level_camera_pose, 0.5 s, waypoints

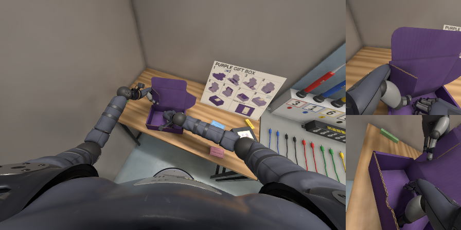R -30 707 368, 0 100 1, -51 0 86, 96, tips 15 -6 125, 21 102 125, 4 108 124, -13 103 121, -27 99 105. L -95 590 475, 66 74 -14, -13 -8 -99, 32, tips 14 -18 124, 21 -65 125, 4 -65 125, -12 -65 121, -27 -66 109. Base. Head 5 59. Camera 723, 0 85 52, 100 0 0
R492677342500600501449500586096t500500500i500500500m500500500r500500500l500500500 L476647369566574486487492401032t500500500i500500500m500500500r500500500l500500500 B500500500 E500500

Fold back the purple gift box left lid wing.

R493679341501600498449502586095t500499500m500496502l500502498 L474647368565574484488489401024t501492500i500499500m500499500
